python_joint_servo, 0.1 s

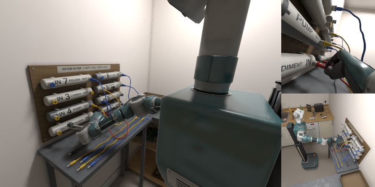R joints 74 7 -112 57 7 -108 138, 710 -145 92, 61 -57 -55, 12 -62 78, 0, tips 14 38 124, 16 56 126, 6 44 68, -10 42 59, -22 41 53. Torso joints 692. Base. Camera 7 312 505, 58 -77 -27, -79 -61 5
arm.servo_j([1.283, 0.120, -1.961, 0.988, 0.118, -1.882, 2.410])
arm.gripper.move(0.000)
arm.move_thumb(0.014, 0.038, 0.124)
arm.move_index(0.016, 0.056, 0.126)
arm.move_middle(0.006, 0.044, 0.068)
arm.move_ring(-0.010, 0.042, 0.059)
arm.move_little(-0.022, 0.041, 0.053)
torso.move(0.692)
base.move(0.000, 0.000, 0.000)

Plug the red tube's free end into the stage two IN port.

arm.servo_j([1.291, 0.138, -1.958, 1.039, 0.112, -1.910, 2.412])
arm.gripper.move(0.013)
arm.move_thumb(0.015, 0.026, 0.124)
arm.move_index(0.015, 0.067, 0.125)
arm.move_middle(0.006, 0.044, 0.074)
arm.move_ring(-0.010, 0.040, 0.065)
arm.move_little(-0.021, 0.040, 0.056)
base.move(0.000, 0.000, 0.001)
